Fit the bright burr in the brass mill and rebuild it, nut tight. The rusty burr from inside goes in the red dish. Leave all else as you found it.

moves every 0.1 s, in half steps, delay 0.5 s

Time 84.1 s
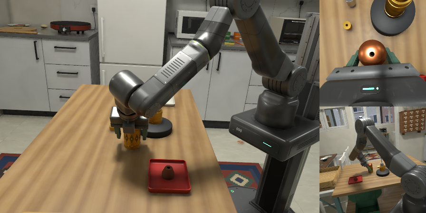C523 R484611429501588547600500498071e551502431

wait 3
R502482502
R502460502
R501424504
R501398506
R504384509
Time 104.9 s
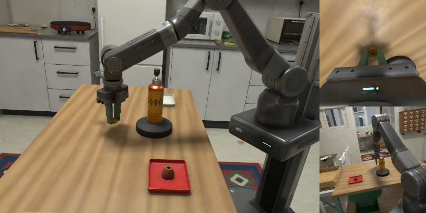C523 R466608453500600500555500583025e542499459

R561420511500474500500
R567422510500474498500
R569426510500474498500
R571432511498476500500
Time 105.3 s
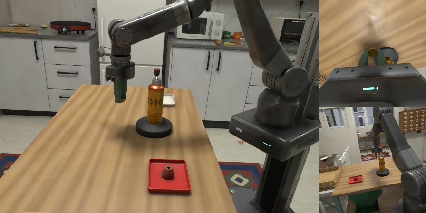C523 R473588454500600500539500592025e554486461

R571442511498478500500
R561468509500482498500
R545496508500488498500
R523520506500494500500
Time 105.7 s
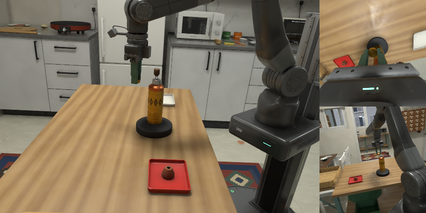C523 R487570456500600500520500598025e569475464

R507526505500498500500
R501522504
R500512502
hold
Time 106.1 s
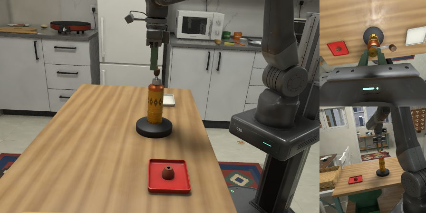C523 R501560457500600500505500600025e585467468

hold
hold
hold
hold
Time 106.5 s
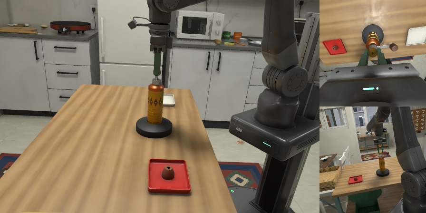C523 R502565457500600500503500600025e586466468

R499502504
R499504504
R499506504
R501508504
R501510504
R501512504
R499512504
R500512502
